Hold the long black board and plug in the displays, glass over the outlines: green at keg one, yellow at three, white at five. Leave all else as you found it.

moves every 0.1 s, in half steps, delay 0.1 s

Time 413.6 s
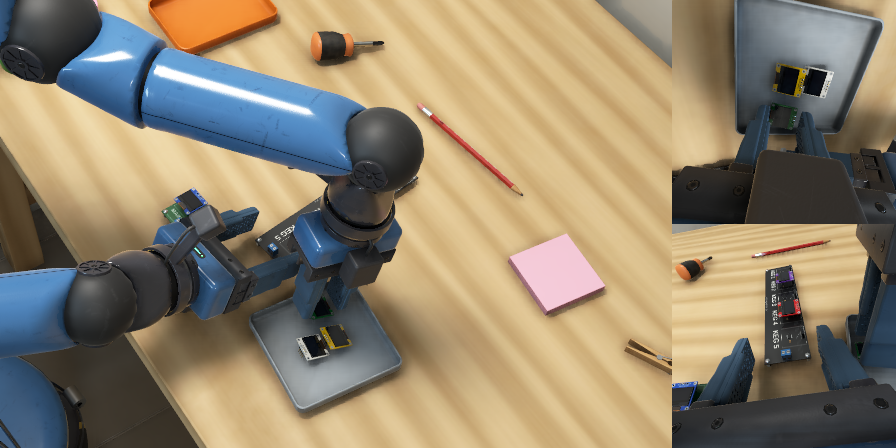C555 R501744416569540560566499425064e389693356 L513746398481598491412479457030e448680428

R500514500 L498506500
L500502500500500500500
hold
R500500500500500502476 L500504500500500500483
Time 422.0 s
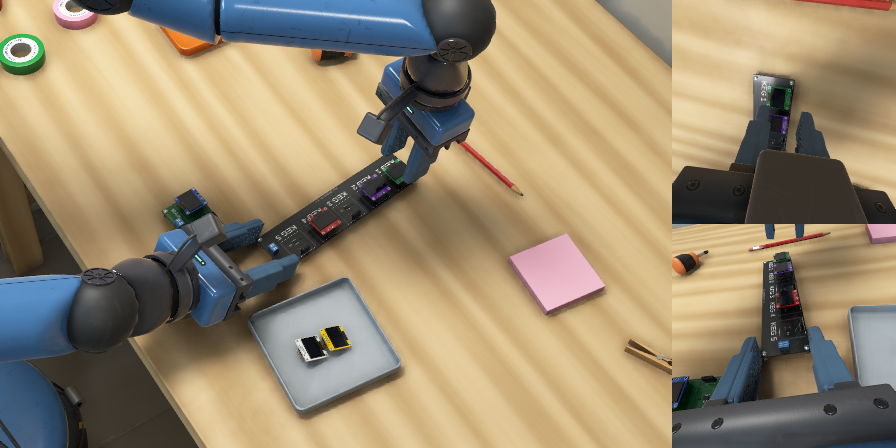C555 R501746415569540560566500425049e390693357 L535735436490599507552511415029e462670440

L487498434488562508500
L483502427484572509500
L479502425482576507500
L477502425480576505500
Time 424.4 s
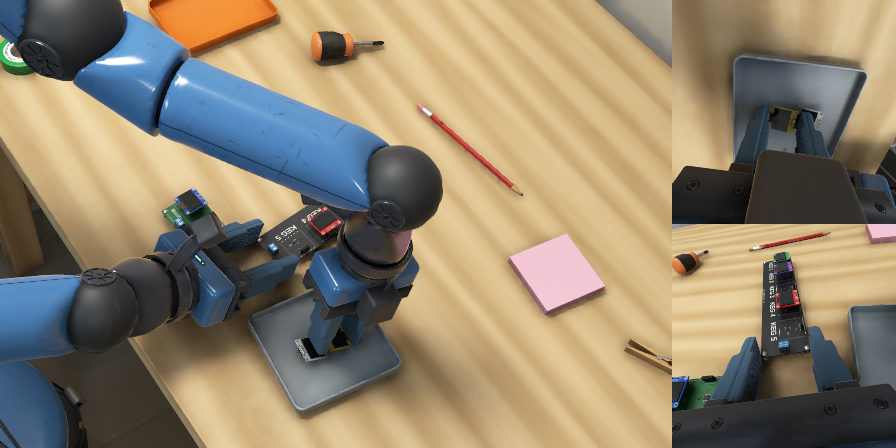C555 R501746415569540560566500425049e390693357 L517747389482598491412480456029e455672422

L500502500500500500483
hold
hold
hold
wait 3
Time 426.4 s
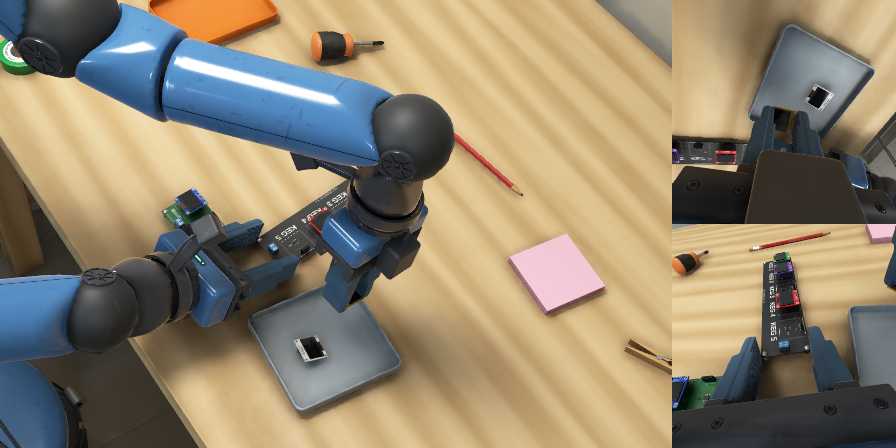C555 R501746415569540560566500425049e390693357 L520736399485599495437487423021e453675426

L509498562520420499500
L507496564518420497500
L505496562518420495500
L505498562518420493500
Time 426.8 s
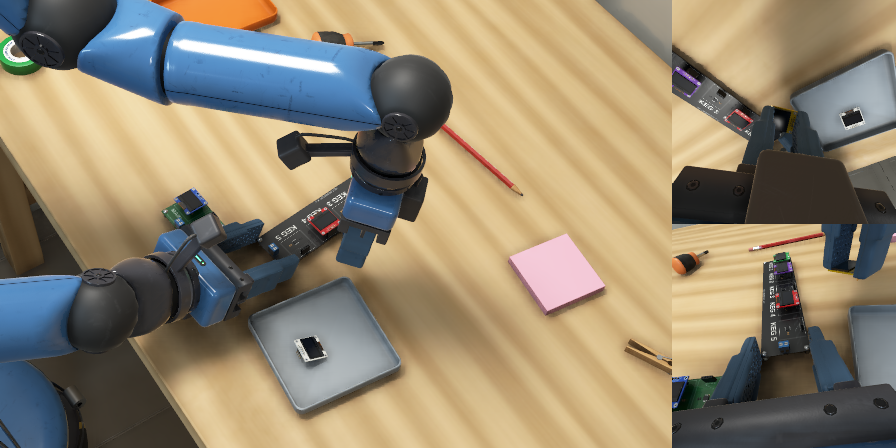C555 R501746415569540560566500425049e390693357 L521735413488599501494500400021e451678432

L503496562518420493500
L501498562516420493500
L500508556516426491500
L498520548514436491500
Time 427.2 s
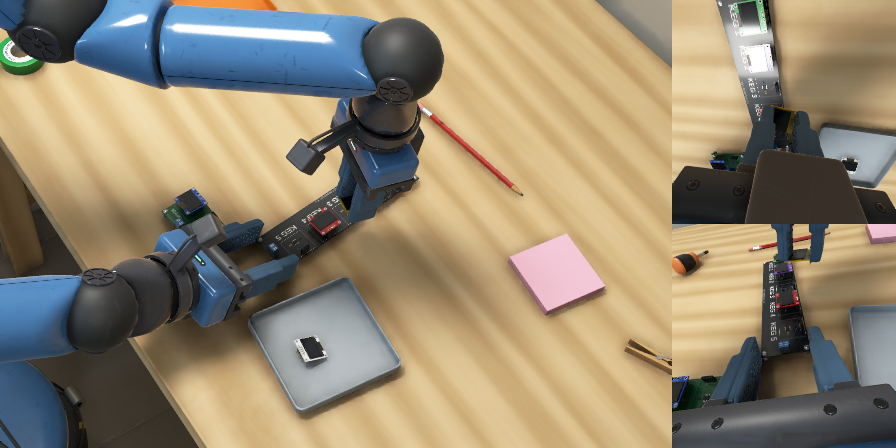C555 R501746415569540560566500425049e390693357 L522736426491599507551510415021e449681436

L497528530508462496500
L500532510502486498500
L500522500
hold
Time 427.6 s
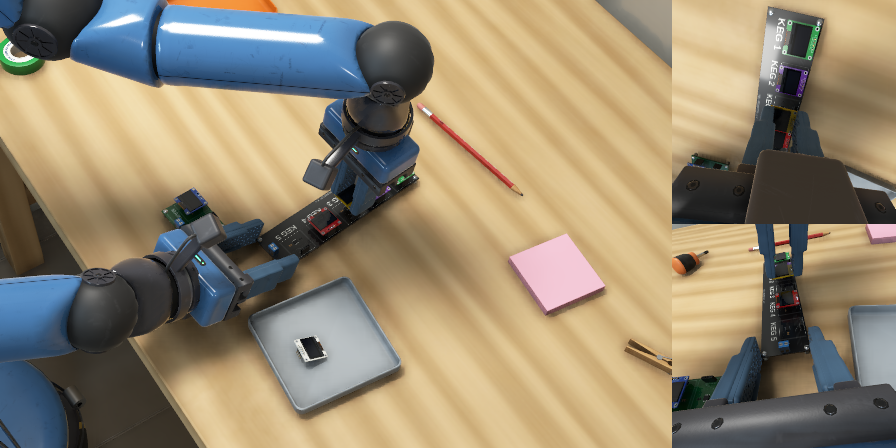C555 R501746415569540560566500425049e390693357 L522742430492599509566512426021e448682437

hold
hold
L500502500
hold
L500502498
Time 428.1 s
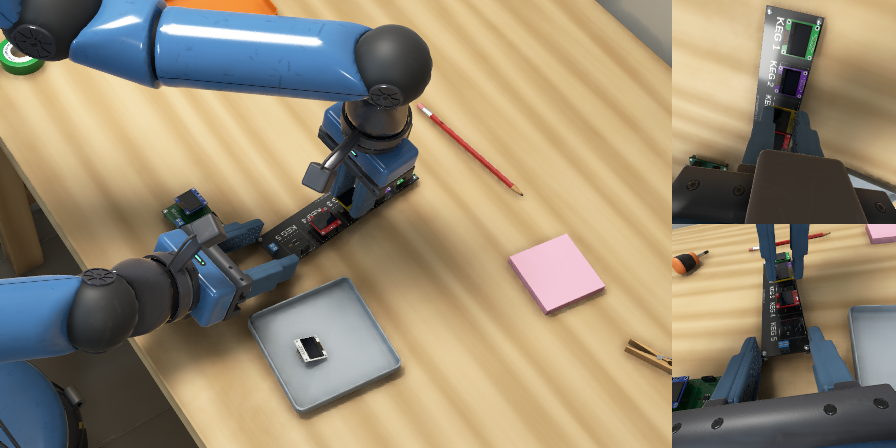C555 R501746415569540560566500425049e390693357 L522742430492599509566512426021e447682437

hold
hold
hold
L500500502498500502500
L500502502
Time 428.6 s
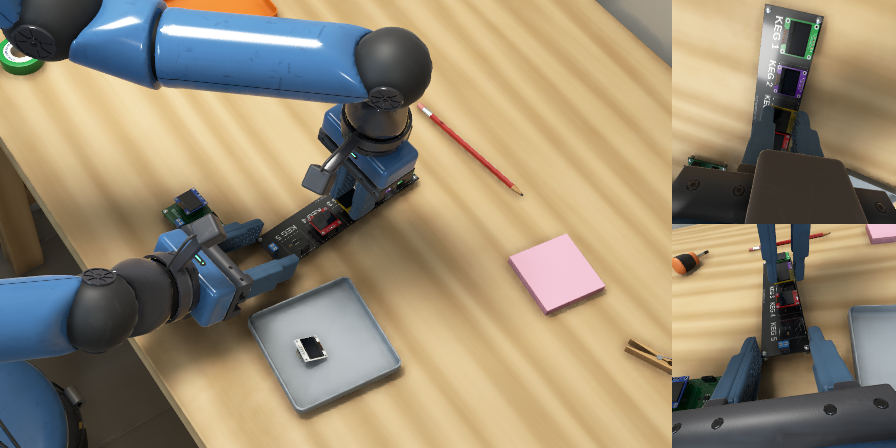C555 R501746415569540560566500425049e390693357 L522742429492599509566512425021e448682437

L500504500
L500506500
L500506500
L500508500
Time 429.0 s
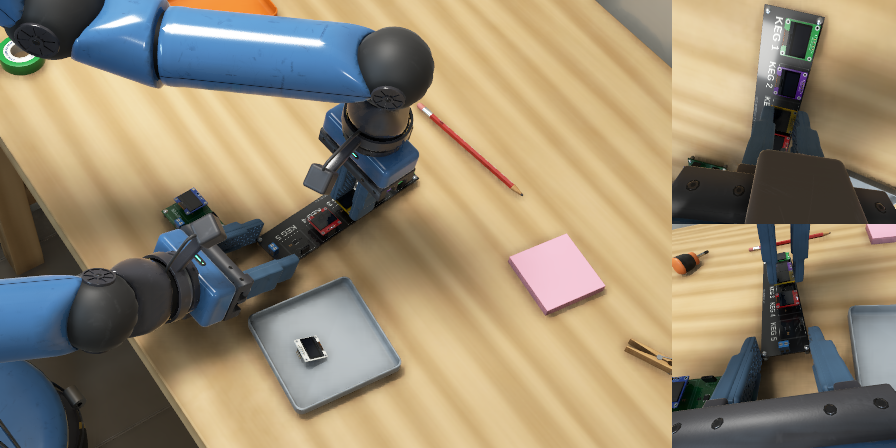C555 R501746415569540560566500425049e390693357 L522743430491599508566512425021e448682438

L500508500
L500510500
hold
hold
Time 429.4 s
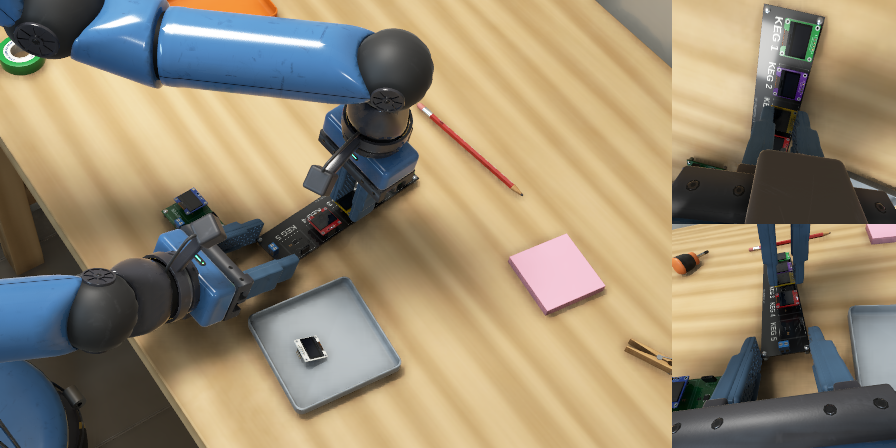C555 R501746415569540560566500425049e390693357 L522744430491599508566512425021e448682438

hold
L500508500
L500512500
L500512500
L500512500
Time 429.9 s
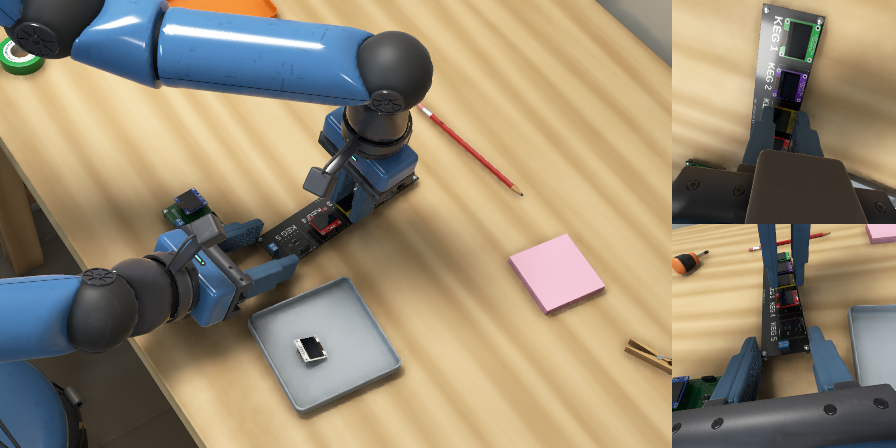C555 R501746415569540560566500425049e390693357 L522744430491599508566512425021e448682438

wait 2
L500506500
L500502500
L500498500
L500496500
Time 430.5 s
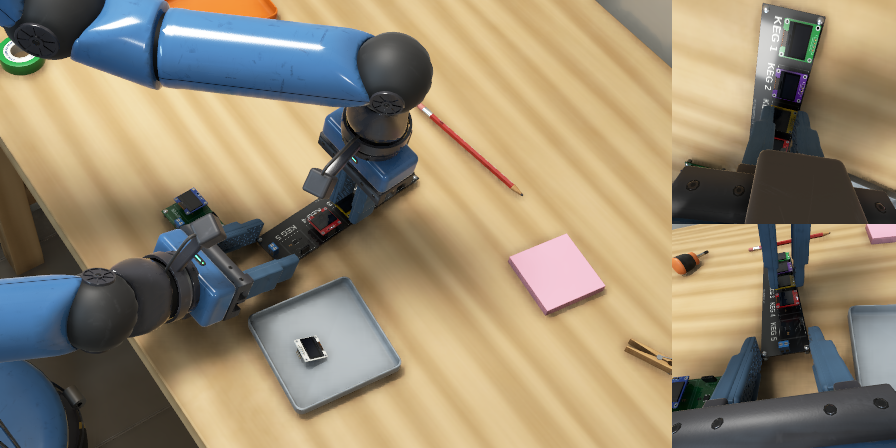C555 R501746415569540560566500425049e390693357 L522744430491599508566512425021e448682438

hold
hold
hold
L500500500500500500510
L500502500500500500508
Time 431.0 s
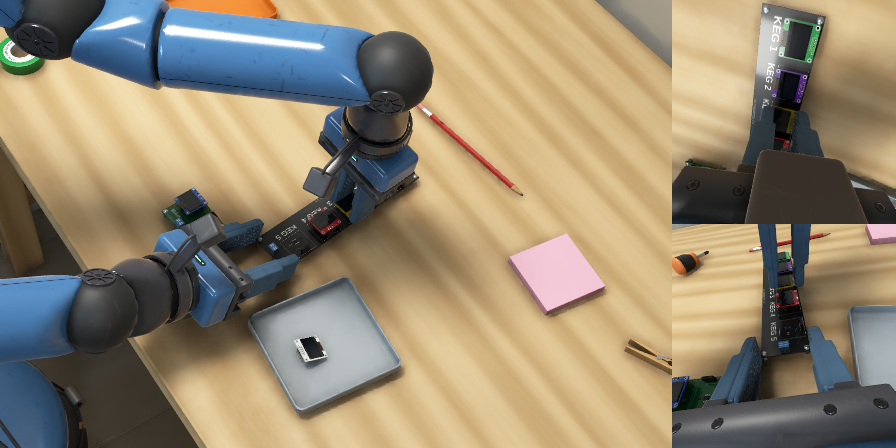C555 R501746415569540560566500425049e390693357 L522744430491599508566512425021e448682438

hold
hold
hold
hold
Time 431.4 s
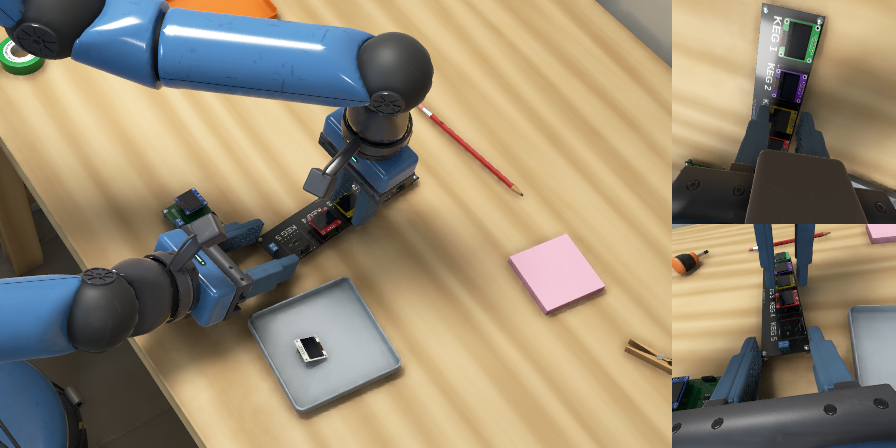C555 R501746415569540560566500425049e390693357 L522744430491599508566512425029e448682438

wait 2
L500496500
L500480498
L500464496500498500500
L501456486500488500500
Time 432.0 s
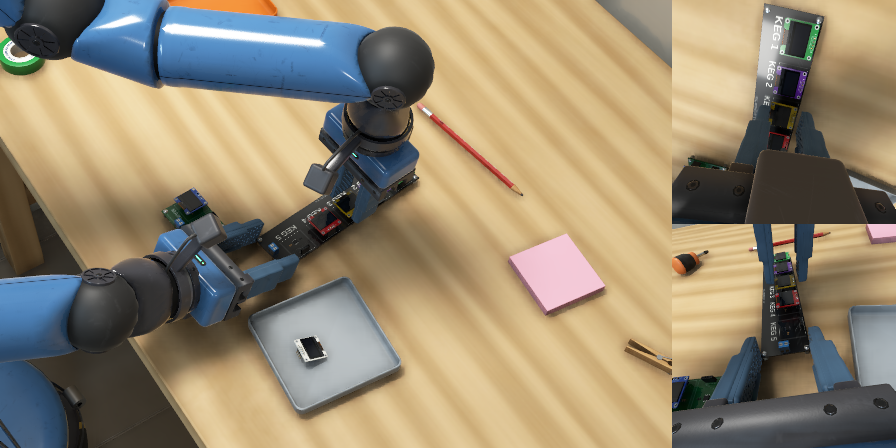C555 R501746415569540560566500425049e390693357 L522740429491599508566512426029e448682437

L499460470498476500500
L496476450498458500500
L493492434498442502500
L489500420498430504500
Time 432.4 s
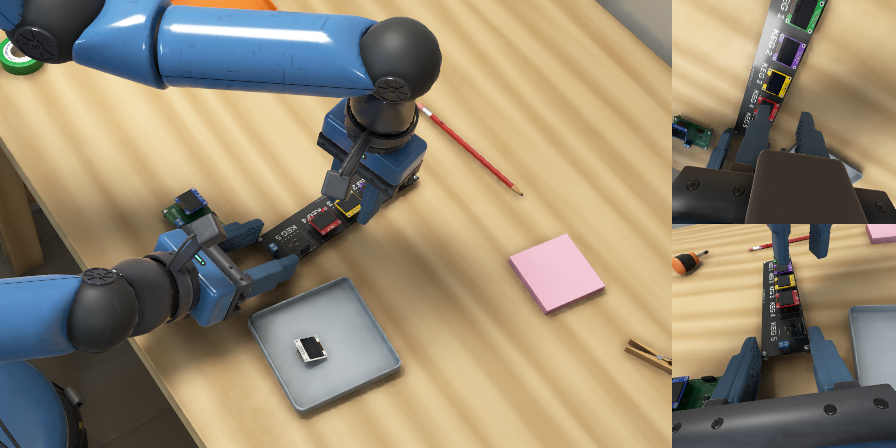C555 R501746415569540560566500425049e390693357 L521735419489599504585511449029e449680434

L486502410500422506500
L482502407500418506500
L478504409500418508500
L474506413502420510500
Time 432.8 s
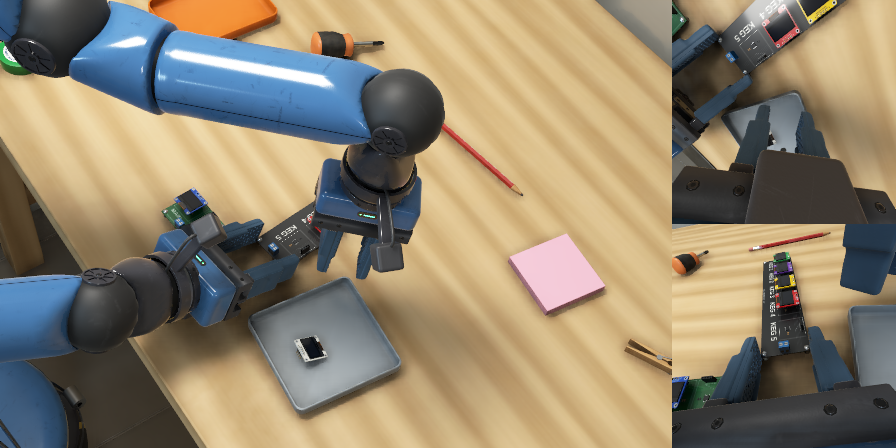C555 R501746415569540560566500425049e390693357 L517736399484599496598516507029e451678427

L475508421502428510500
L478520445502452506500
L485530473500476502500
L492522490
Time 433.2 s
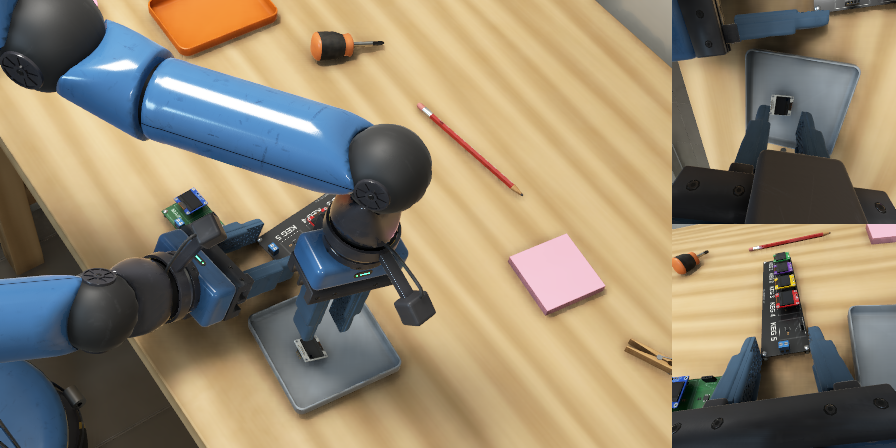C555 R501746415569540560566500425049e390693357 L513740386482598491588520543029e450677423

hold
L500498502500500500500
hold
L500502500
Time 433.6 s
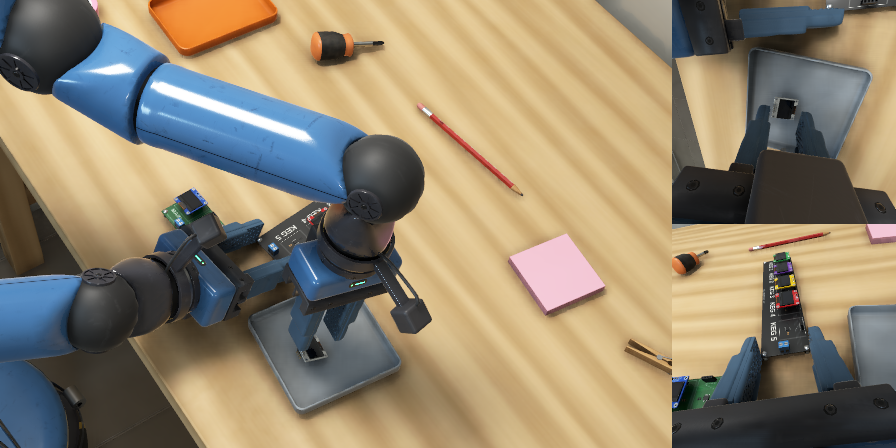C555 R501746415569540560566500425049e390693357 L512740386482598491588520544029e450677423

L498510498
L496518498
L496520498
L496520498
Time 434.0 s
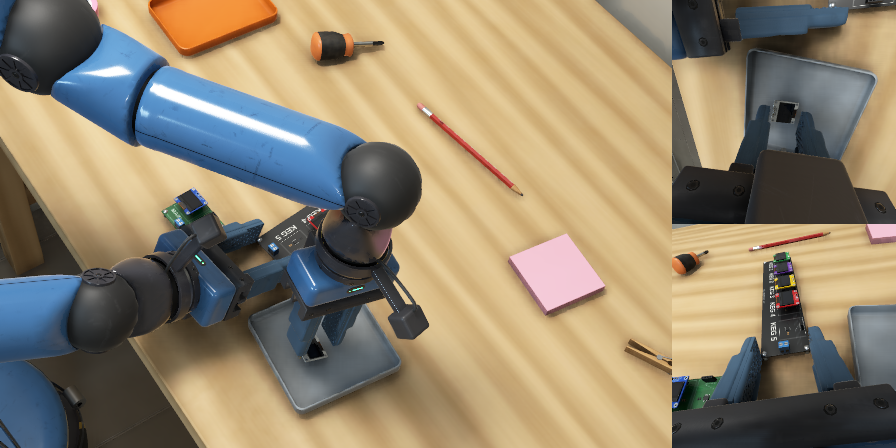C555 R501746415569540560566500425049e390693357 L512744386482598491588520544029e449677422

L496516498
L498514498
L498508498
hold
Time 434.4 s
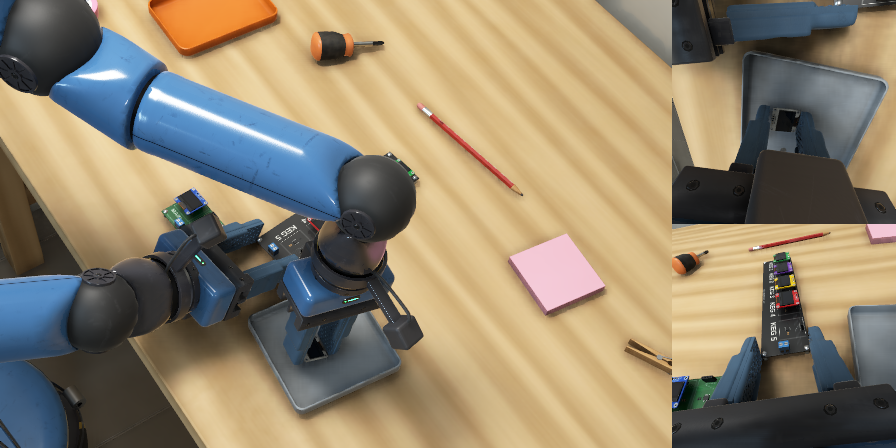C555 R501746415569540560566500425049e390693357 L511747386482598491588520544029e449677422

hold
L500502500500500500483
hold
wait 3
L500500500
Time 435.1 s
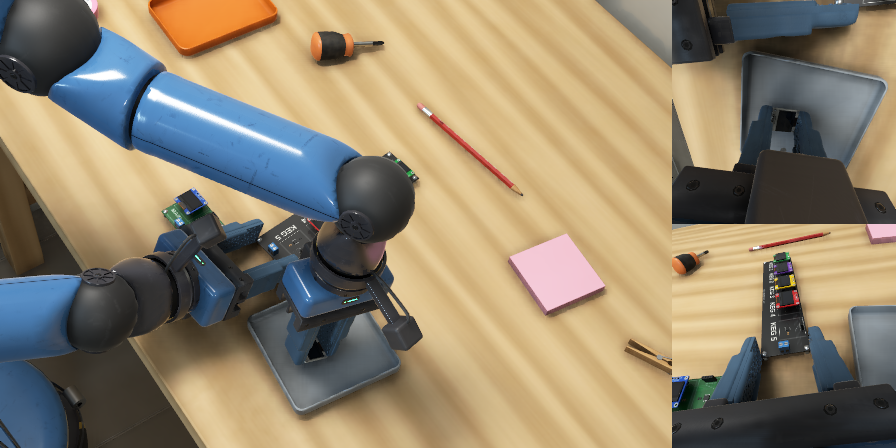C555 R501746415569540560566500425049e390693357 L511747386482598491588520544022e449677422

hold
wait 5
L502484502
L502464502500502500500
L504454504500510500500
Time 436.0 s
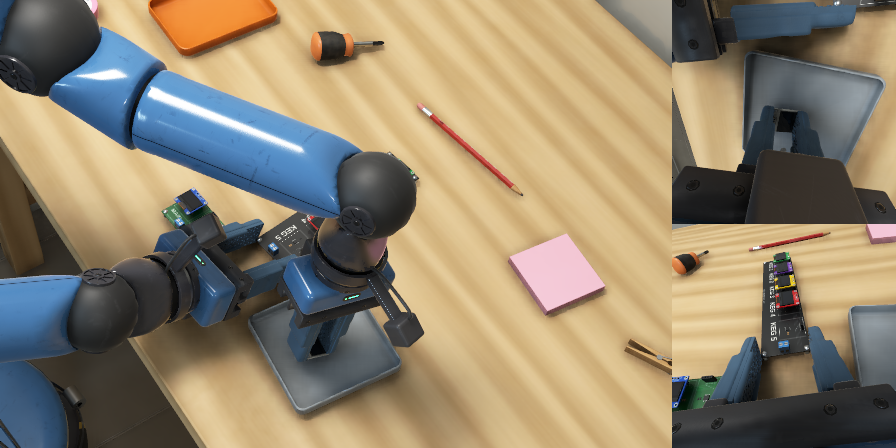C555 R501746415569540560566500425049e390693357 L511743386482598491588520543021e449678422

L504456508498518498500
L502470510496532496500
L499488512494546496500
L501496516492560494500
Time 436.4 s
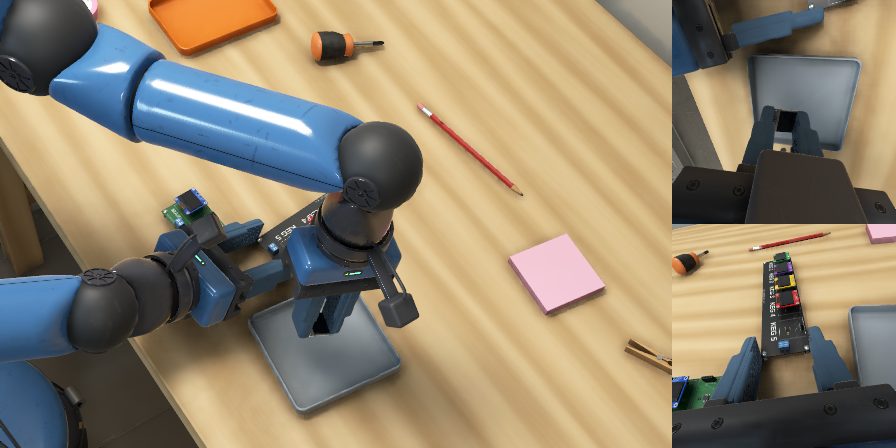C555 R501746415569540560566500425049e390693357 L512737388482598492596519520021e448678423

L501498520492570494500
L499498520492574494500
L497498520490576494500
L499498520490578494500
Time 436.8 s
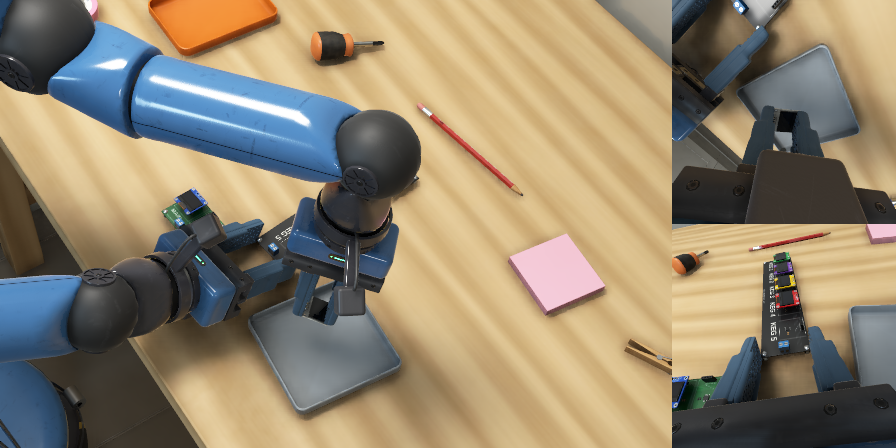C555 R501746415569540560566500425049e390693357 L512736392484598495593514465021e447680425

L499498520492578494500
L499498520492578494500
L497500520492578496500
L499500520492578496500
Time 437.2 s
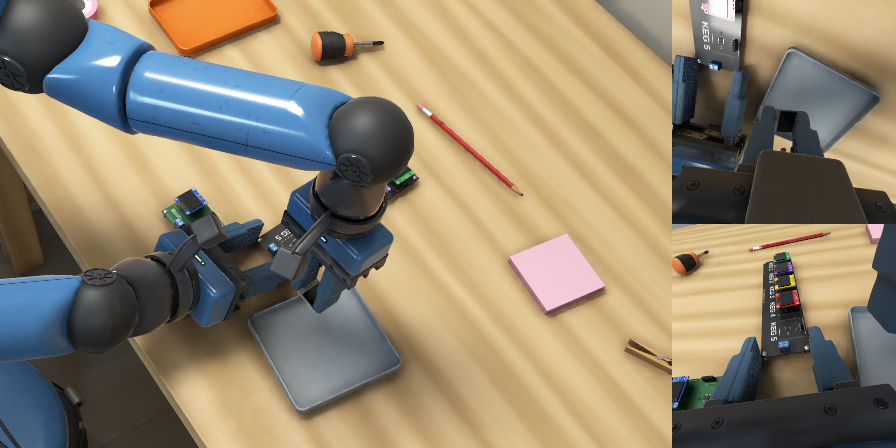C555 R501746415569540560566500425049e390693357 L511736397485599497557506418021e445682427

L499498518492578496500
L497498518492578498500
L497498520494578498500
L497498520494578498500
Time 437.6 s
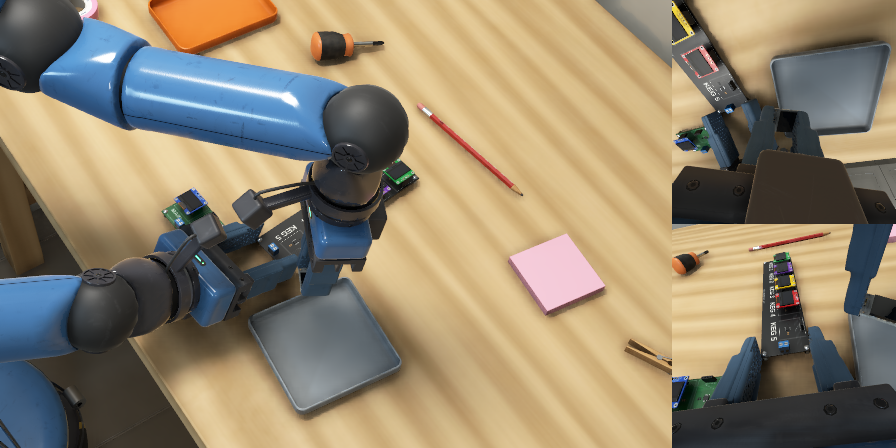C555 R501746415569540560566500425049e390693357 L511736401486599500501500400021e444683428

L497498518494578498500
L497500518494580498500
L497500520494580500500
L497498520494578500500
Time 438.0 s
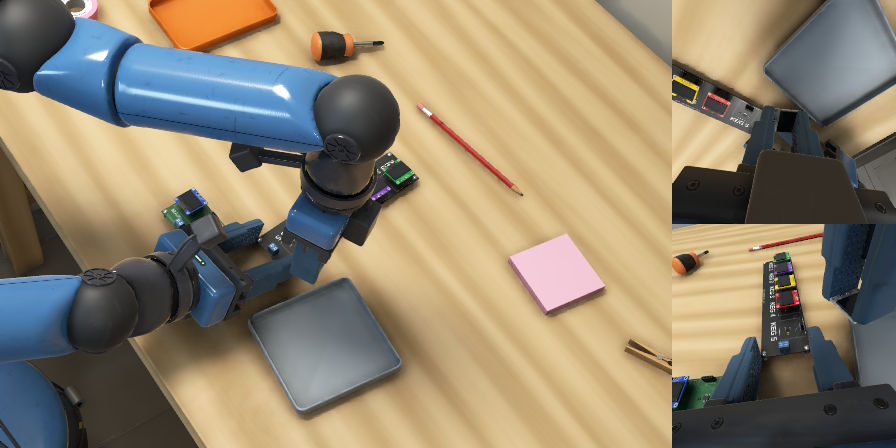C555 R501746415569540560566500425049e390693357 L510735405488599503444495418021e442685430

L497498518494578500500
L497498518494580502500
L497498518494578502500
L497498518496578502500
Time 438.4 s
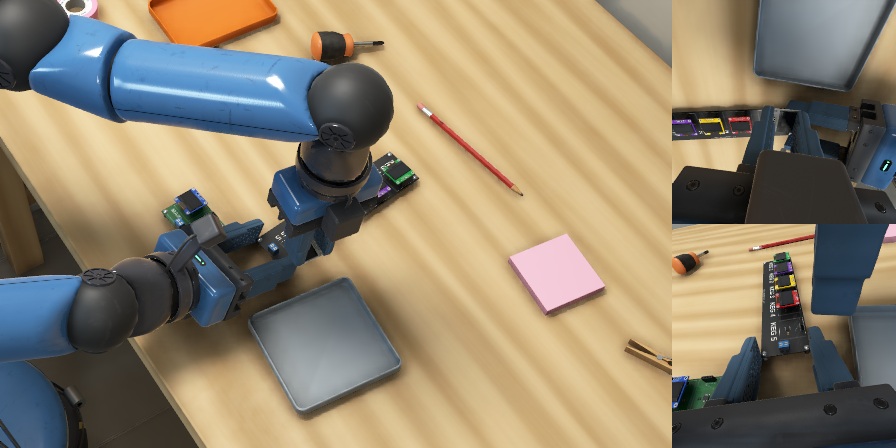C555 R501746415569540560566500425049e390693357 L510735409489599504407492464021e440686431

L495498520496580502500
L497498518496578502500
L497498518496578502500
L495500518496578504500
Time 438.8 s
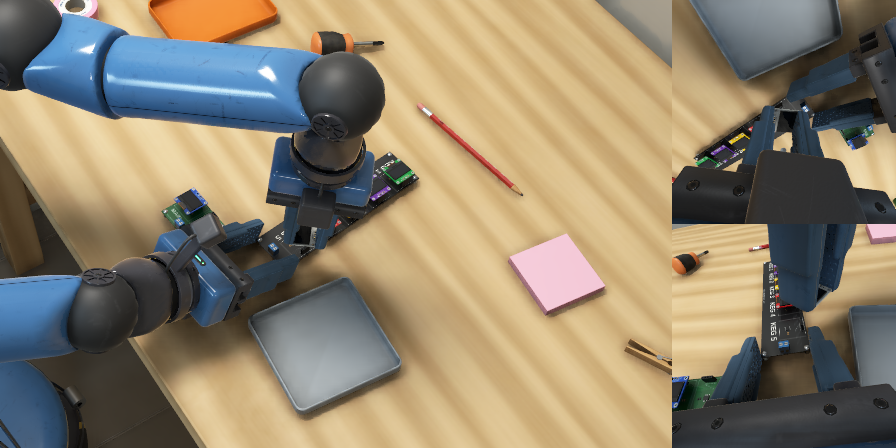C555 R501746415569540560566500425049e390693357 L509735413491599507403490523021e438688432

L495500518496578504500
L497510516498572504500
L497522514498562504500
L496530508498538502500
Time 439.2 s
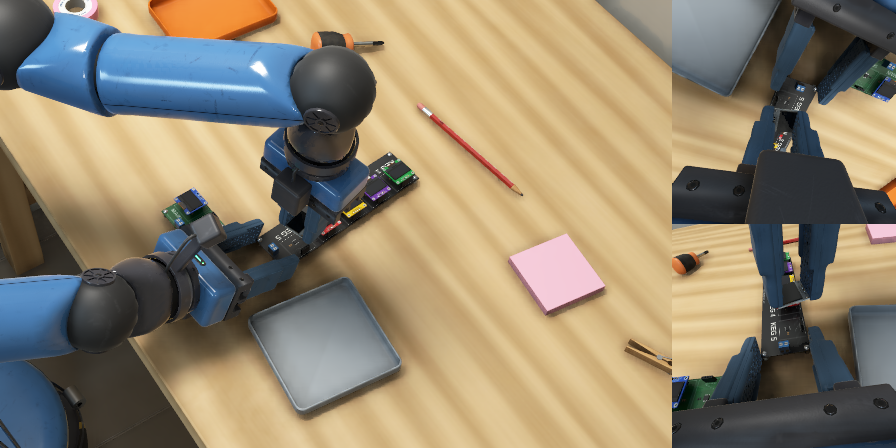C555 R501746415569540560566500425049e390693357 L508737417492599509430488570021e436689434

L498532504500514500500
L500520500
hold
L500500500
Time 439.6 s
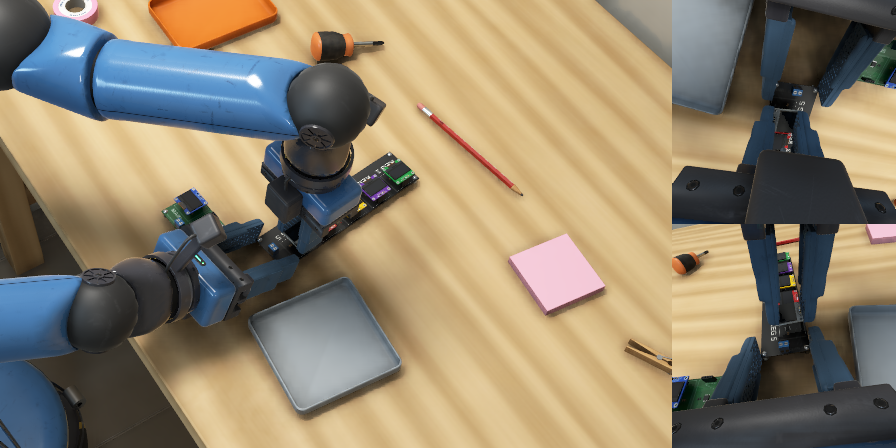C555 R501746415569540560566500425049e390693357 L508742417493599510434488574021e435689434

hold
hold
L500502500
L500506500
L500508500
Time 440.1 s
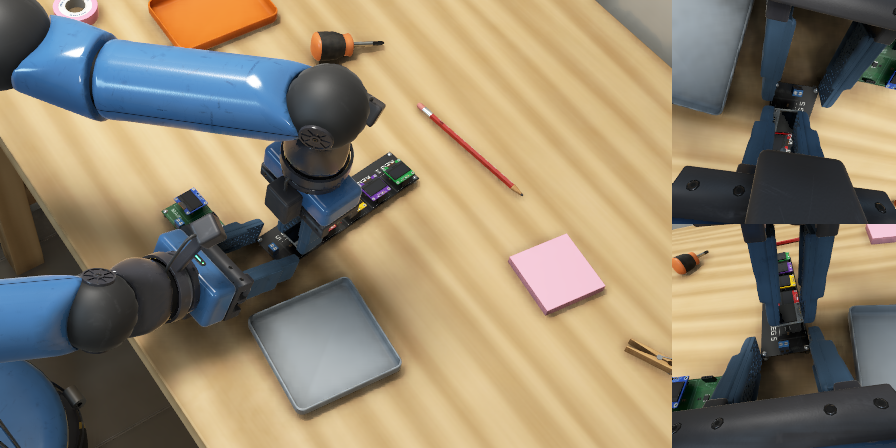C555 R501746415569540560566500425049e390693357 L508742417493599510434488574021e435690434

L500506500
L500506500
L500508500
L500508500500500502500
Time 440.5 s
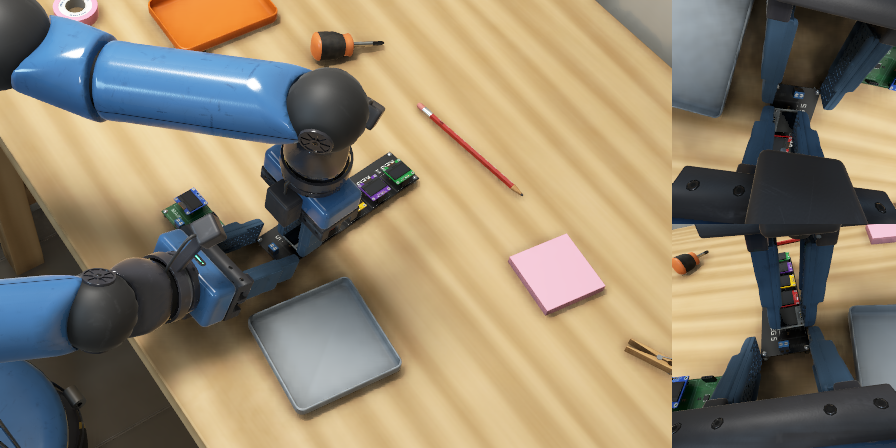C555 R501746415569540560566500425049e390693357 L508743417493599510434488574021e435689434

L500510500
hold
hold
hold
L500508500
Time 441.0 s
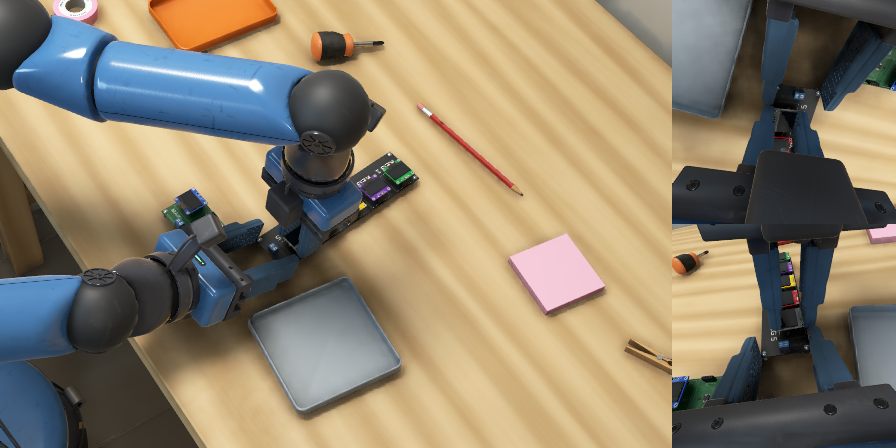C555 R501746415569540560566500425049e390693357 L508744417492599510434487574021e436689434

L500512500
L500514500
L500512500
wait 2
L500506500
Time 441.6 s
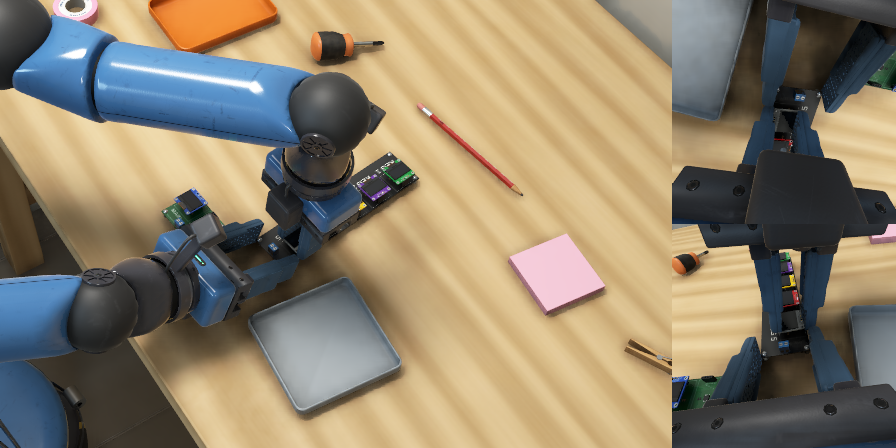C555 R501746415569540560566500425049e390693357 L508744417492599510434487574021e436689434

L500502500
L500498500
L500496500
hold
hold
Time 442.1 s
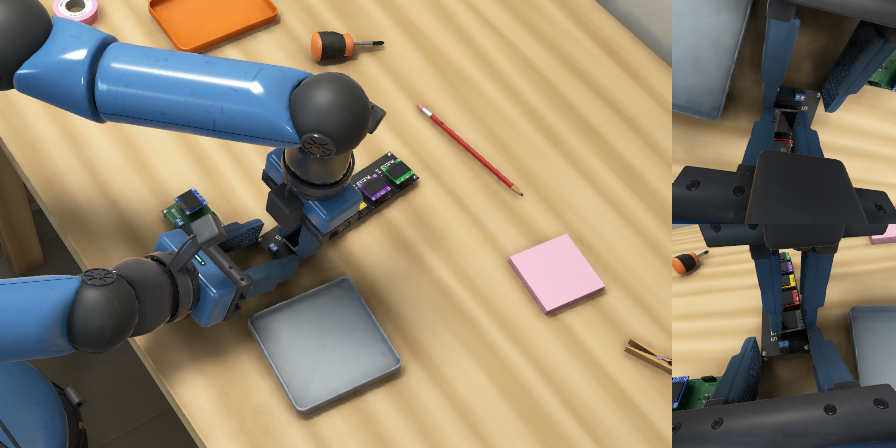C555 R501746415569540560566500425049e390693357 L508744417492599510434487574021e436689434

L500498500
L500500500500500500510
L500500500500500500508
hold
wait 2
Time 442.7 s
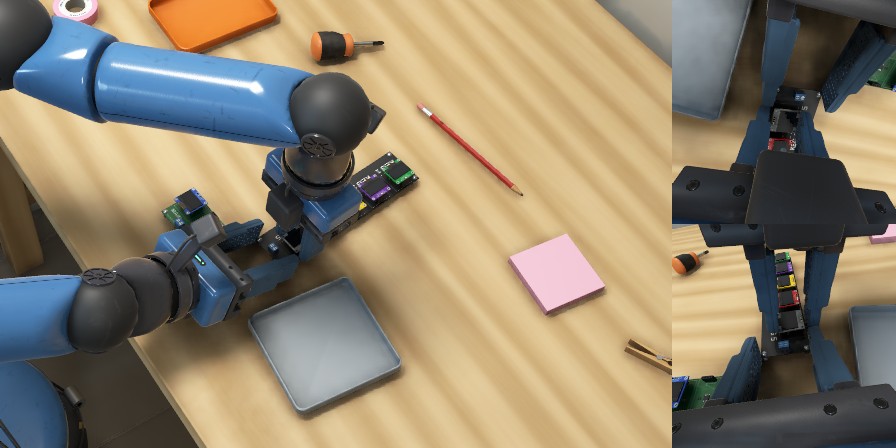C555 R501746415569540560566500425049e390693357 L508744417492599510434487574029e436689434

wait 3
R500500500500500500515 L500496500
L500482500
L502466498
L502458498500490498500
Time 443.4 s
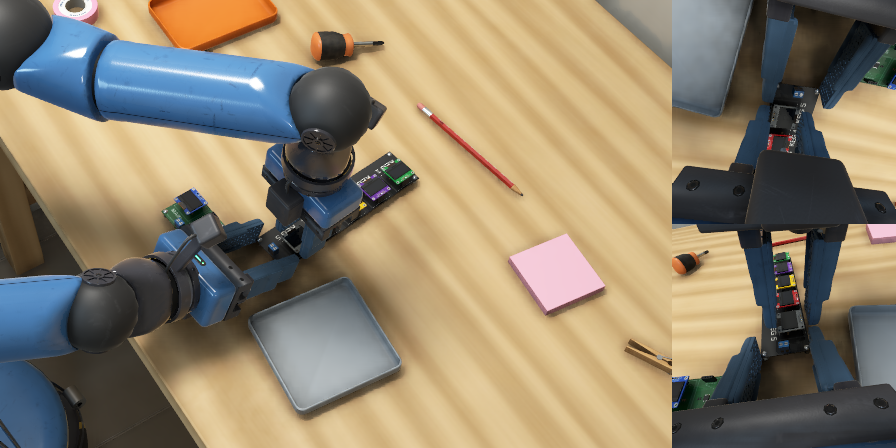C555 R501746415569540560566500425049e390693357 L508741417492599510434487574029e436689434

L504460500502478496534
L506476504502466496500
R500496500 L506490508502454496500
R500482500 L506500510502438494500
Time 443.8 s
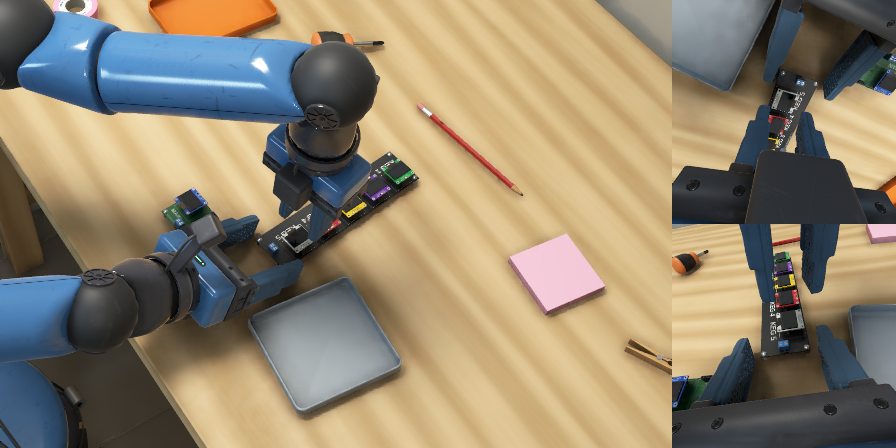C555 R501746415569540560566500425064e390693357 L509735418493599509417489555035e437689434

R500466500 L508504512502426492500
R500452500 L508504512502424492500
R498446502 L508502512502422492500
R498450500 L508502512502422492500
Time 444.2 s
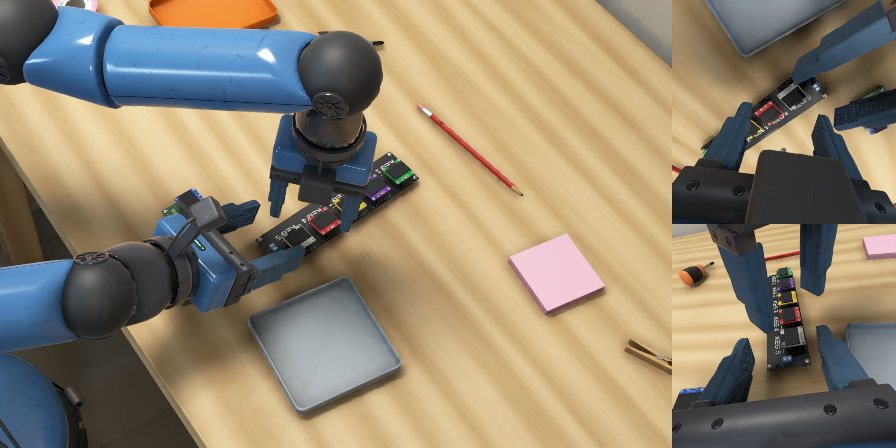C555 R501736415569540560566500425064e387694356 L511736421494600507400494501063e437688435

R500460500 L510504512502422492500
R500478500 L510504512502422494500
L510502512502422494500
R500498500 L508502512500422494500
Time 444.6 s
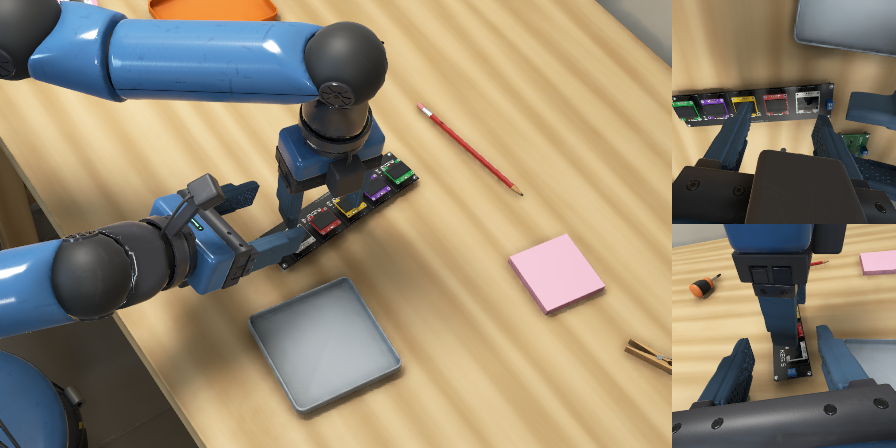C555 R501731415569540560566500425064e386695355 L513736423496600506417500444063e438688437

L508502512500422494500
L509504514500422494500
R500500500 L508502512500422494500
L508502512500422496500
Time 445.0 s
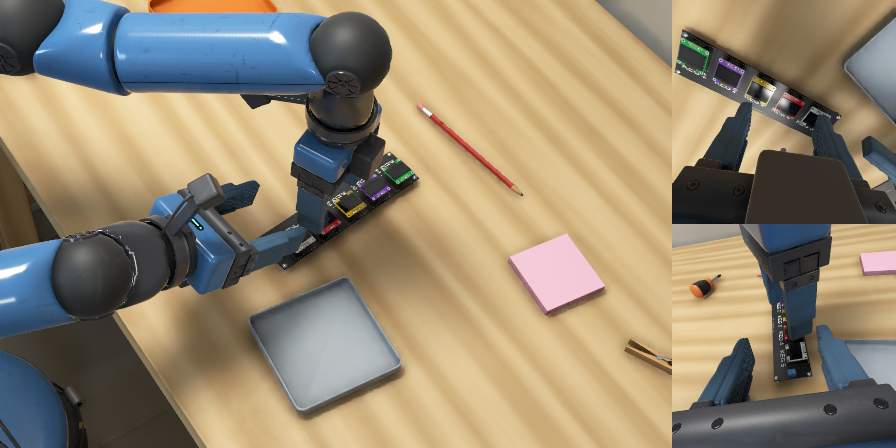C555 R501731415569540560566500425064e386695355 L515737426498600503463502407063e439688438

L509504514500422496500
L509504514498422496500
L508502512498422496500
L508502512498422496500
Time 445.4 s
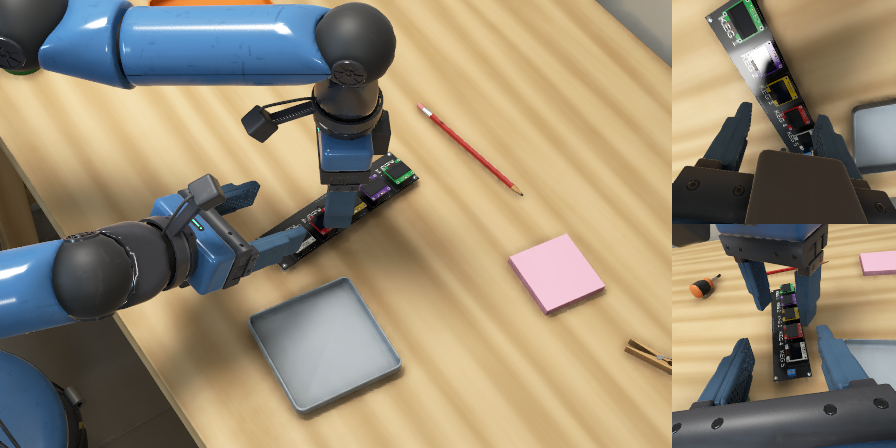C555 R501731415569540560566500425064e386695355 L517738429499600501523502403063e439688439

L506502512498426496500
L506502510498440498500
L504502508498458498500
L502500504500478498500
